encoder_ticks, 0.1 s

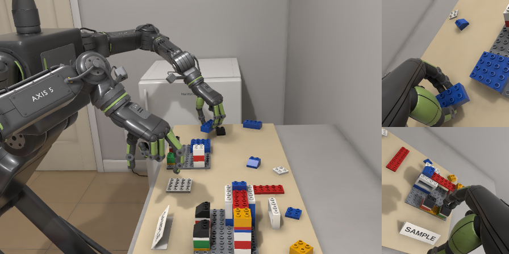R joints 72 68 -62 130 60 -83 59, 447 -250 973, 0 1 -100, 100 1 0, 84, tips 14 -3 124, 23 96 126, 6 96 126, -10 40 66, -22 39 59. L joints 89 69 -102 119 59 -49 42, 473 250 874, -1 1 -100, -94 35 1, 26, tips 15 -25 124, 24 -66 126, 6 -66 125, -9 -41 58, -21 -40 53. Torso joints 378. Base. Camera 680 -878 1312, -22 91 -36, 98 22 -5
2868,2820,1347,3530,2732,1100,2715,84,14,-3,124,23,96,126,6,96,126,-10,40,66,-22,39,59,3064,2833,890,3405,2717,1487,2523,26,15,-25,124,24,-66,126,6,-66,125,-9,-41,58,-21,-40,53,378,0,0,2048

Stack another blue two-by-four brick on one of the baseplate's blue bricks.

2857,2822,1346,3531,2723,1108,2717,84,15,-3,124,23,96,126,6,96,126,-10,40,65,-21,39,59,2989,2712,964,3444,2561,1288,2850,11,17,-50,116,22,-51,121,5,-55,120,-10,-42,57,-21,-41,51,383,0,0,2048
